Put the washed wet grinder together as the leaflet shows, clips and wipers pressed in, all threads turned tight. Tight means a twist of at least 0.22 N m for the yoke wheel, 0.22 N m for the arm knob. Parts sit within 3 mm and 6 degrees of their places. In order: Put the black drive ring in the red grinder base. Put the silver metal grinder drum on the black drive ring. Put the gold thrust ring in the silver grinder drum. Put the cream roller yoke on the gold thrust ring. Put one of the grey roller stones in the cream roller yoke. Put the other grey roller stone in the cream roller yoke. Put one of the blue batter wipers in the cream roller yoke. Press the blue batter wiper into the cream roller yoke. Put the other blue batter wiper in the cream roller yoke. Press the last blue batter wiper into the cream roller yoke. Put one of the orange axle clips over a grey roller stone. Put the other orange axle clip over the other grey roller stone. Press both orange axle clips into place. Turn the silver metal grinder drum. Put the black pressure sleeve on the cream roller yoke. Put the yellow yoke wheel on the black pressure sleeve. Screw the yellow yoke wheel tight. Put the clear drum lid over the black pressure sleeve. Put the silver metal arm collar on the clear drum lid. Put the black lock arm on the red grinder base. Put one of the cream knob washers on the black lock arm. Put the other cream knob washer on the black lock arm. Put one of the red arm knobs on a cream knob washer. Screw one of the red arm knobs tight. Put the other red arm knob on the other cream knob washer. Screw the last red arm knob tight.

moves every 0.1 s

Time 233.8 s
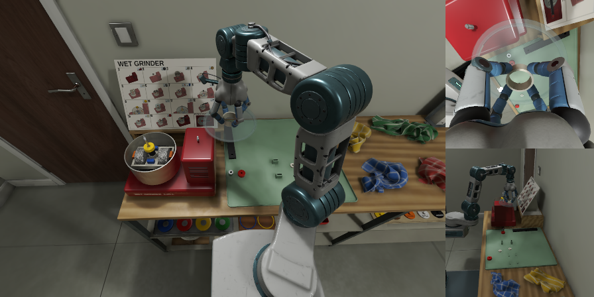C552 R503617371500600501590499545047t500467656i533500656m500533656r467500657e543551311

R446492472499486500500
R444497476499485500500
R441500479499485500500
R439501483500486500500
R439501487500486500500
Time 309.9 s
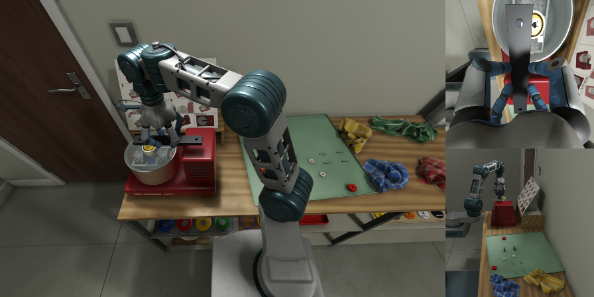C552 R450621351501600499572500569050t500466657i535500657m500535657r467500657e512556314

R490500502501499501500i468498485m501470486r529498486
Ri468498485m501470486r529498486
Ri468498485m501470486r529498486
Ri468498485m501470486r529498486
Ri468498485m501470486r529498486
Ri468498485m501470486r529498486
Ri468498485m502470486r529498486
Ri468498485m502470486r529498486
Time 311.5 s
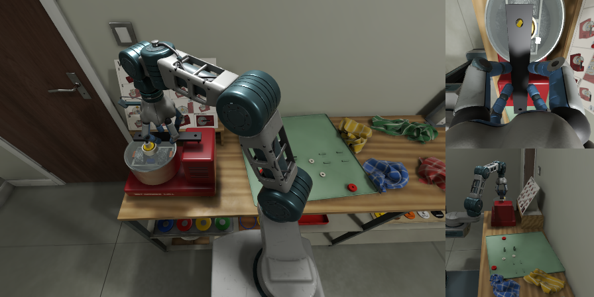C552 R450621356500600500572500570050t500466657i535500657m500535657r467500657e510557316

R503506508i468497484m502470486r529497486
R501509503i468497484m502470486r529497486
R500511500i468497484m502470486r530497486
R501513500i468497484m502470486r530497486
R501515500i468497484m502470486r530497485
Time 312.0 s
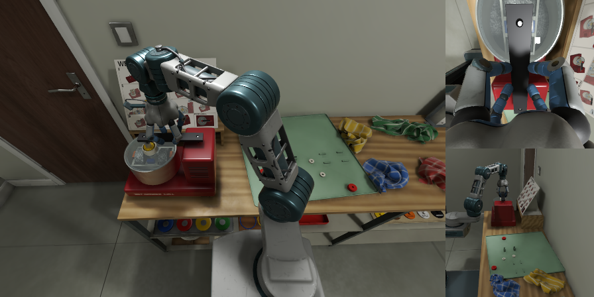C552 R450626358500600500572500570050t500466657i535500657m500535657r467500657e510558317

R500514500i468497484m502470486r530497485
R500511499i468497484m502470486r530497486
R500507500i468497484m502470486r530497486
Ri468497484m502470486r530497486
Ri468497484m502470486r530497486
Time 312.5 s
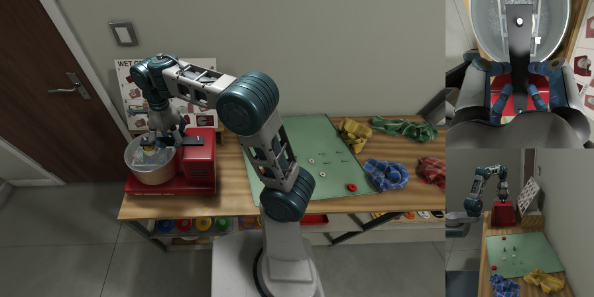C552 R450631358500600500572500570050t500466657i535500657m500535657r467500657e510558318

Ri468497484m502470486r530497486
Ri468497484m502470486r530497486
R500501500t500515494i475498489m502477490r523498490
Rt500505498i491499497m501492497r508499497
Rt500499500i501500500m500501500r499500500
Rt500497500i503500500m500503500r497500500
Rt500496500i504500500m500504500r495500500
Rt500493500i507500500m500507500r492500500
Rt500492500i507500500m500507500r492500500
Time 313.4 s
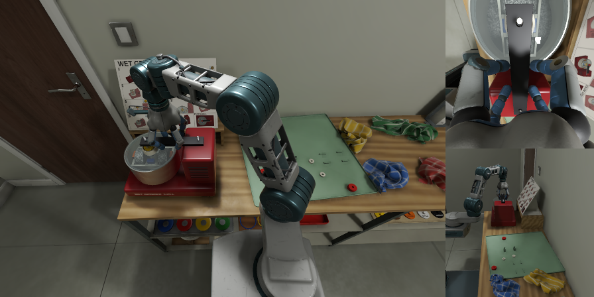C552 R450632358500600500572500570065t500459657i542500657m500542657r459500657e510558318

Rt500496500i504500500m500503500r496500500
R500498500t500505500i494500500m500494500r505500500
R501491500t500511500i489500500m500489500r511500500
R502483500t500511500i489500500m500489500r511500500
R505477500500501499500t500511500i489500500m500489500r511500500
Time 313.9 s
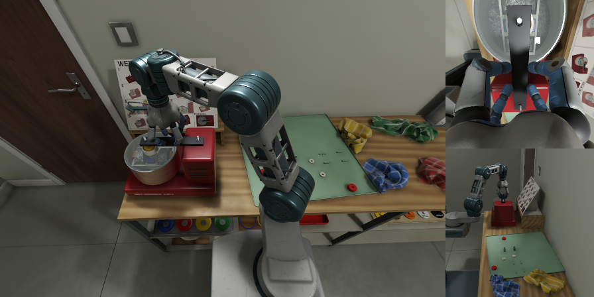C552 R451627358500600500572500570048t500467657i534500657m500534657r467500657e511558317

R509475501500502499500t500511500i489500500m500489500r511500500
R518479503500504500500t500511500i488500500m500489500r511500500
R528485505500506500500t500511500i488500500m500489500r511500500
R542490506500508500500t500503499i495500498m500495498r505500498
R551494507500510500500t500511495i481500491m500481491r518500491
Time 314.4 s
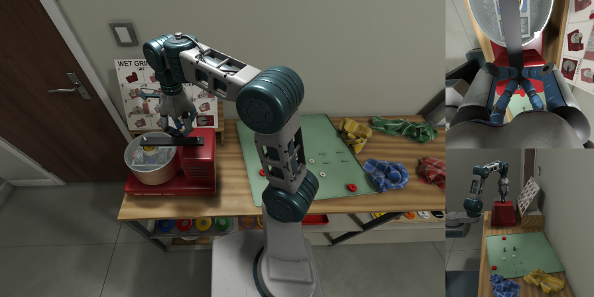C552 R466618360500600501579500562019t500481656i518500656m500519656r481500656e520554315

R559497508499512500500t500503501i497500501m500496501r503500501
R561501508499513500500t500500502i501500503m500501503r499500503e543494491
R559509508500513500500i506500503m500505503e540496491
R556517508500513499500t500508496i488500494m500489494r511500494
R551521507500512499500t500499500i499500500m500501500r499500500
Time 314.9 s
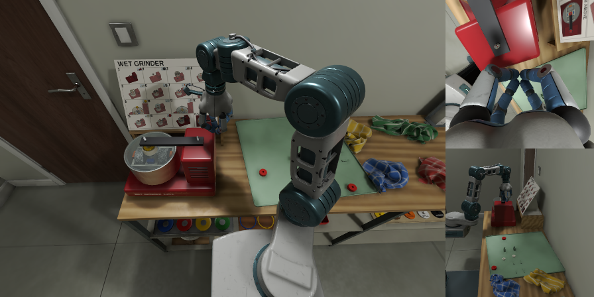C552 R495623364500600500591500542006t500487655i511500655m500512655r488500655e540551310

R546523507499510500500t500503498i494500497m500494497r506500497
R543522506500505500500t500502499i495500498m500495498r505500498
R542522506500499499500t500507497i490500495m500489495r510500495
R546525506500494498500t500504498i493500496m500492496r507500496
R553529508500492498500t500498501i501500501m500501501r498500501
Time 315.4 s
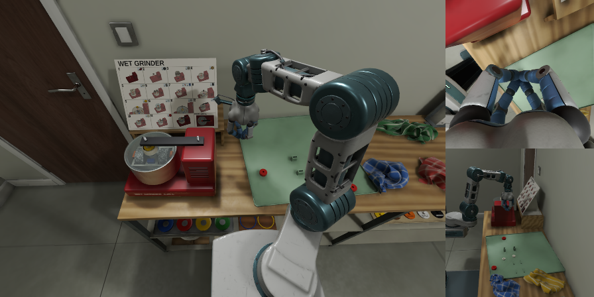C552 R519636367501600500591499541004t500488655i510500655m500511655r490500654e551550307

R557531508500491498500t500496503i506500503m500505503r494500504
R558531508501491498500r495500503
R558531508501490498500
R558531508500490498500
R558530508500490498500
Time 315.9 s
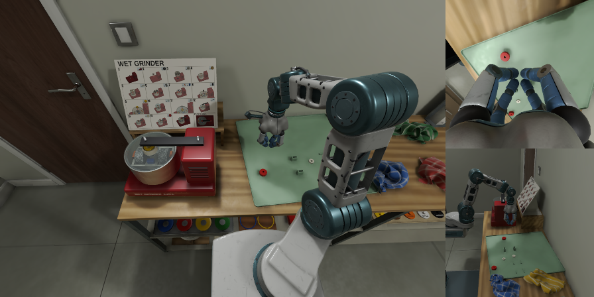C552 R550652372504600500583496556013t500484658i516500657m500516657r484500657e560552309

R558531508500490497500
R558531508500489497500e521512514
R558531508500489498500
R557530508500489498500
R555530508500488498500
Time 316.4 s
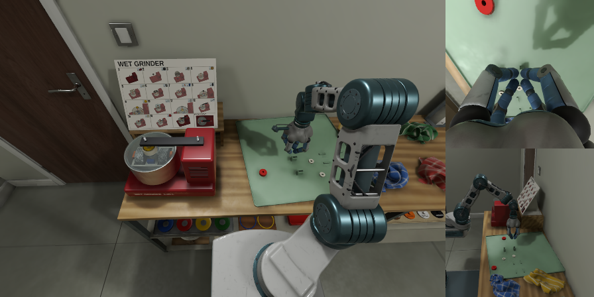C552 R580669375508600500570494571013t500484658i516500657m500516657r484500657e571559317

R548526508500489498500
R541521506500492498500
R529515504
R518510503501499499500
R508504502
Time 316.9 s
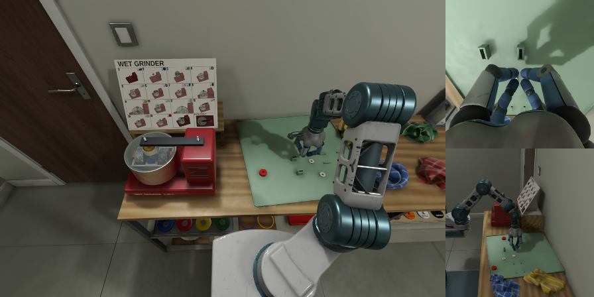C552 R597678378510600501562493578013t500484658i516500657m500516657r484500657e579565324

R503501501
R501500501
hold
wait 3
R499506500
R499512500
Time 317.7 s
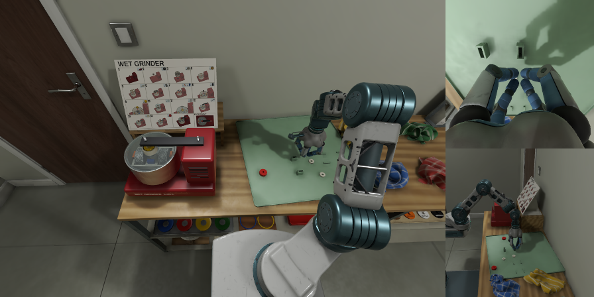C552 R597679378510599501562493578013t500484658i516500657m500516657r484500657e580566324

R499516501
R499516501
R500514501
R500512500
R500507500
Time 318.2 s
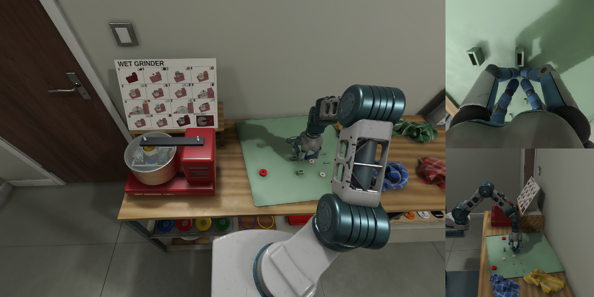C552 R597686378510599501563493578013t500484658i516500657m500516657r484500657e580570328

R499502500
R496500500
R493500499
R491500499
R491499499
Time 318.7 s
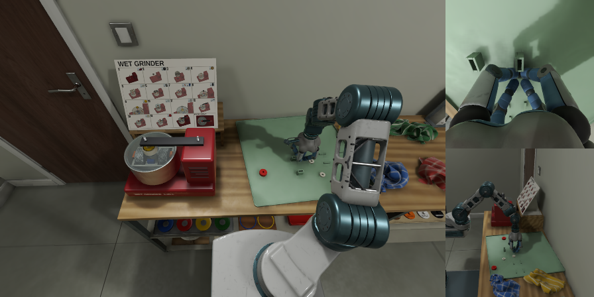C552 R595687378510599501562493578013t500484658i516500657m500516657r484500657e579570328

R490500498
R488500498500501500500
R484500497
R481500497500502500500t500500499
R480500497500502500500e491499497
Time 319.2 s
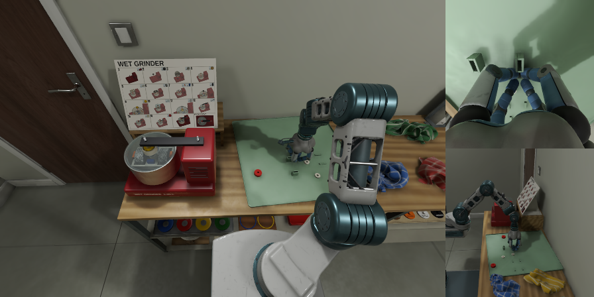C552 R588687377510599501564493577013t500484658i516500658m500516657r484500657e575568328

R481500497500503500500i501500500
R481500496t500499500
R481500497500502501500
R481500497500502500500
R485500497500502500500
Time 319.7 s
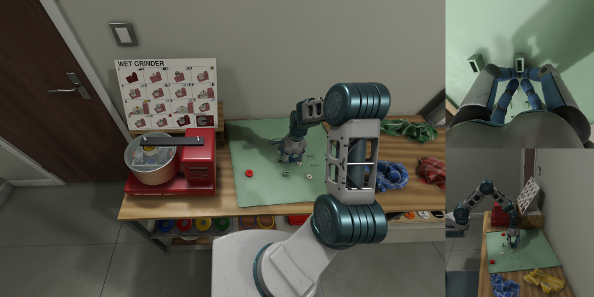C552 R578687375510599501567492574013t500484657i516500657m500516657r484500657e570567328

R487500498t500500501
R491499499
R497499499
R503498500
R504498500
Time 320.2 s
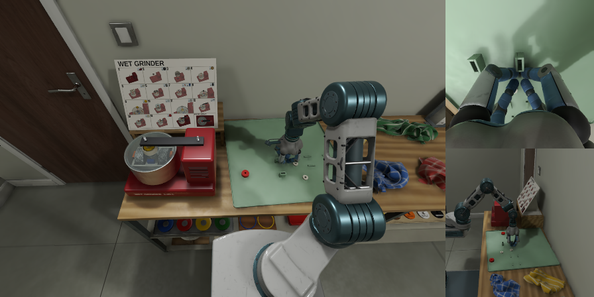C552 R575687375510599501568493573013t500484658i517500658m500516657r484500657e569567328

R503498500
Ri499500500
hold
hold
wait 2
R501496500
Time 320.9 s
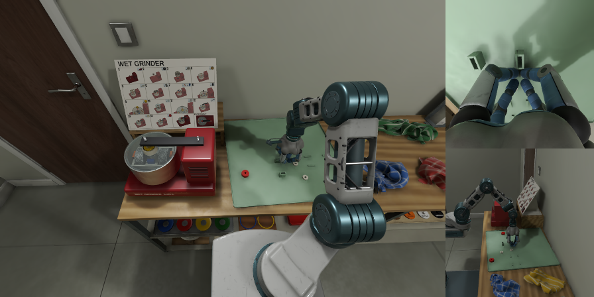C552 R576686375510599501568493573013t500484658i516500658m500516657r484500657e569566327

R501491500
R502487500
R503486500t500495500i506500500m500506500r494500500
R505491496500501500500t500488500i513500500m500513500r487500500
R509496490500503501500
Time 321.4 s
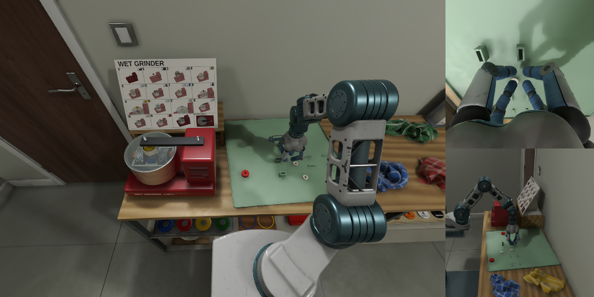C552 R577681374510599501568493573029t500476658i524500658m500524657r476500657e570564324

R514499482500504502500i507500500
R519499476500505503500
R523499470500506505500m500501500
R526499466500507505500
R525499468500507505500
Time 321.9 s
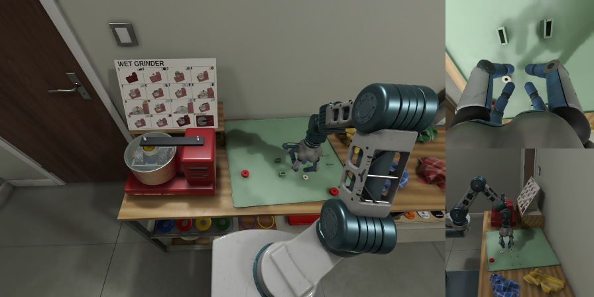C552 R588680359503600501576497565038t500472658i528500658m500529657r471500657e578560314

R521499473500507504500
R515499481499505502500
R509500488499503501500
R504500495
R502500498500501500500
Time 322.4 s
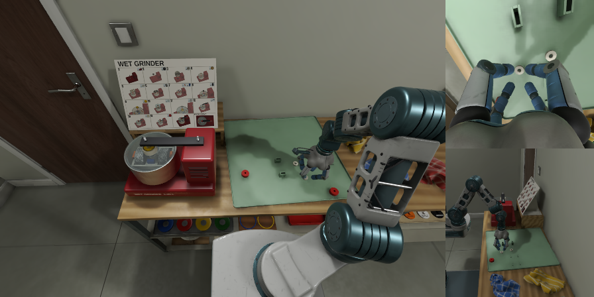C552 R594680352500600500580500560038t500472658i528500658m500529657r471500657e584558308

hold
hold
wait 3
R501507500
R501515500
R500518500
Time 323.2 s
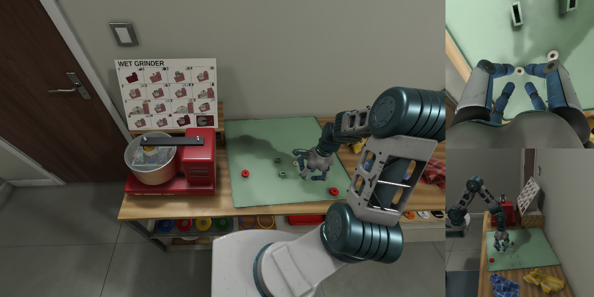C552 R594683352500600500580500560038t500472658i528500658m500529657r471500657e584560310

R500517500
R500514499
R500511500t500506500i495500500m500494500r506500500
R500506500m500489500r511500500
R500503500t500506500i495500500m500495500r505500500
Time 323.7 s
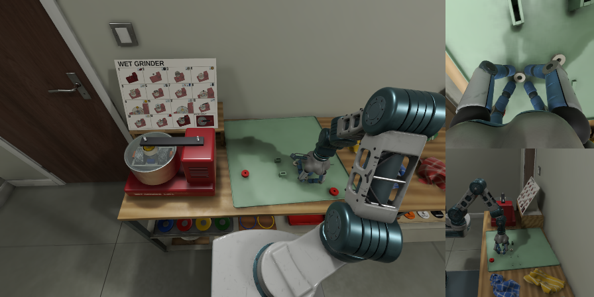C552 R594689352500600500580500560029t500476658i525500658m500524658r476500658e585563315

Rt500506500i495500500m500495500r505500500
Ri495500500m500497500r503500500
Rt500504498i493500497m500492497r508500497
Rt500512493i482500490m500480490r519500490
Rt500516490i476500485m500474484r525500484
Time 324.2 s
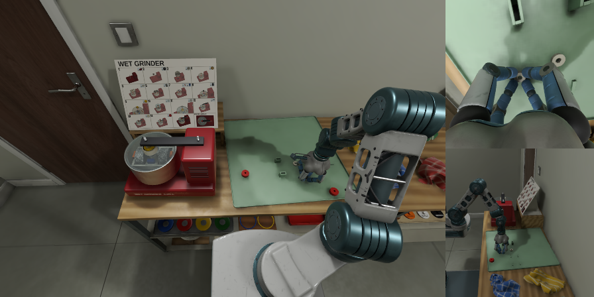C552 R594689352500600500580500560017t500482657i519500656m500518657r482500657e585563315

Rt500511494i483500491m500481490r518500490
Rt500506498i491500496m500488494r511500495
Rt500501500i497500498m500496498r504500498
Rt500502500i495500498m500495498r506500498
Rt500503499i494500497m500493497r507500497
Ri493500497m500492496r508500496
Rt500504498i492500496m500491495r509500495
Rt500505497i491500495m500490494r510500494
R499501499t500506497i489500494m500489493r512500493
R498494499
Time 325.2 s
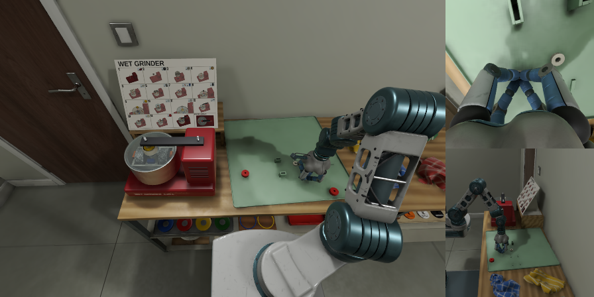C552 R594688352500600500580499560006t500486654i513500654m500512654r488500654e585562314

R494484500500499500500t500507496i487500493m500487492r514500492
R490474501500498500500t500508496i486500492m500486492r515500492e493488481
R481471501500495500500t500509495i485500491m500485490r516500490
R472472501500493500500i484500490m500483490r517500490
R460473503499490500500t500510495i483500490m500482489r518500489
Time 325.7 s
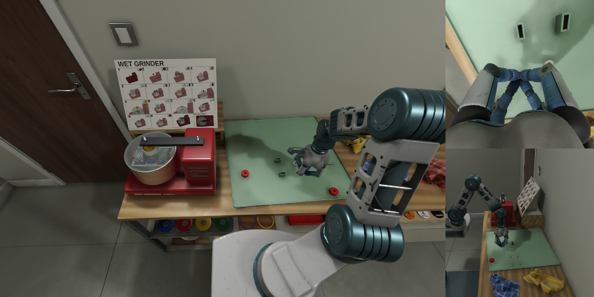C552 R586677352501600501576499565006t500486654i513500654m500512654r488500654e580556306

R451471504499487500500t500511494i482500489m500481488r519500488
R446470504499485501500t500512493i481500488m500480487r520500487
R445469503500484501500i480500487m500479486r521500486
R445469504500484500500t500513492i479500486m500478485r522500485
R444469504499484500500t500514492i478500485r523500484
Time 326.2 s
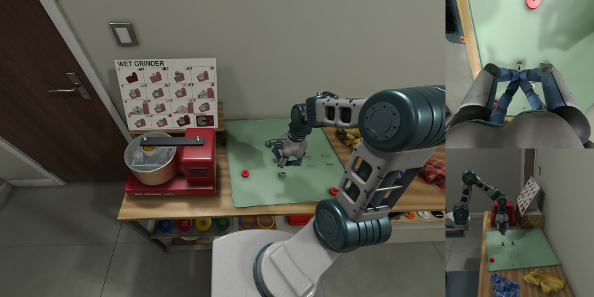C552 R559661354500600501557499582006t500487654i513500654m500511654r488500654e569550298

R444470505499484500500t500514491i477500484m500477483
R444470505499483500500
R444470504500483500500
R444469504500483501500
R444469504499484501500t500515491i476500484m500476483r524500483
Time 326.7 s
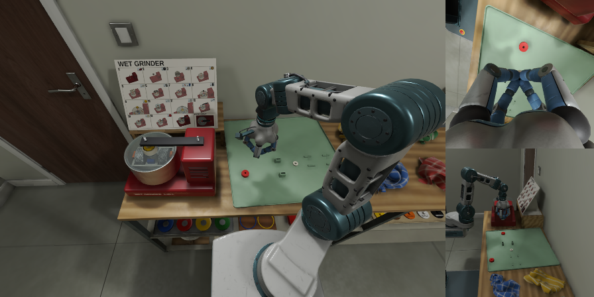C552 R530645356500600501530499595006t500487654i513500654m500511654r488500654e560549298

R444469504499484500500
R444470505500485500500
R444470505500485500500
R445470504500486500500
R444470504500487500500e469506518
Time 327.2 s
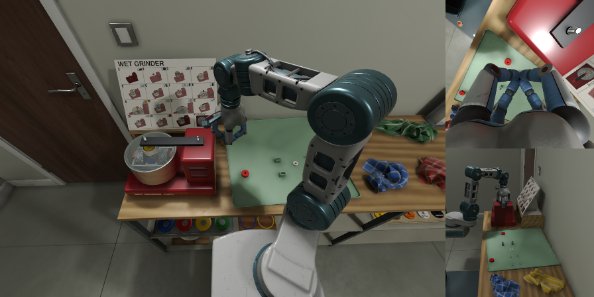C552 R501628359500600500503500600006t500487654i513500654m500511654r488500654e547550305

R445473504500487500500
R447478504500488500500
R446485505500489501500
R443493505500490501500
R441500506500489500500
